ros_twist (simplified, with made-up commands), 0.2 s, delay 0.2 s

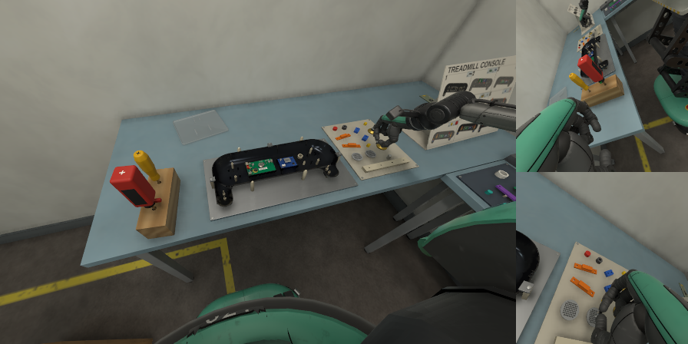R 461 -539 96, -1 0 -100, 97 -24 -1, 0, tips 17 35 106, 19 54 108, 7 45 62, -10 42 56, -22 42 51. L 342 460 222, -1 0 -100, -26 97 0, 16, tips 17 -25 107, 17 -68 108, 6 -43 74, -10 -41 66, -21 -39 59. Base. Head -15 47. Camera 116 -20 516, 59 -18 -79, -25 -97 2

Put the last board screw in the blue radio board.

right_twist: {linear: {x: 0.061, y: 0.233, z: 0.000}, angular: {x: 0.03, y: -0.02, z: 0.41}}
right_gripper: {position: 0.001}
right_thumb: {thumb_x: 0.000, thumb_y: 0.000, thumb_z: 0.000}
right_index: {index_x: 0.000, index_y: 0.000, index_z: 0.000}
right_middle: {middle_x: 0.000, middle_y: 0.000, middle_z: 0.000}
right_ring: {ring_x: 0.000, ring_y: 0.000, ring_z: 0.000}
right_little: {little_x: 0.000, little_y: 0.000, little_z: 0.000}
left_twist: {linear: {x: 0.000, y: 0.000, z: 0.000}, angular: {x: 0.00, y: 0.00, z: 0.00}}
left_gripper: {position: 0.015}
left_thumb: {thumb_x: 0.000, thumb_y: 0.000, thumb_z: 0.000}
left_index: {index_x: 0.000, index_y: 0.000, index_z: 0.000}
left_middle: {middle_x: 0.000, middle_y: 0.000, middle_z: 0.000}
left_ring: {ring_x: 0.000, ring_y: 0.000, ring_z: 0.000}
left_little: {little_x: 0.000, little_y: 0.000, little_z: 0.000}
cmd_vel: {linear: {x: 0.000, y: 0.000}, angular: {z: 0.00}}
head: {pan: 0.00, tilt: 0.00}
